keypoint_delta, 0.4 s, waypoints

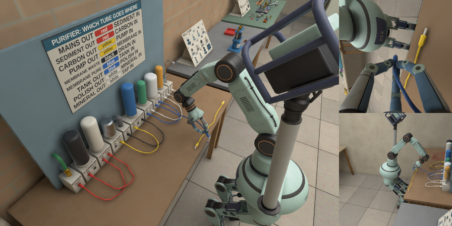R 209 891 811, 54 74 -40, -43 66 62, 2, tips 0 -11 148, 6 6 146, -6 5 145. Base. Camera 1766, 0 68 73, 100 0 0

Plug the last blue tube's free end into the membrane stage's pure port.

R505441449405569559415547565t500508496i498496499m502497499 B500500500
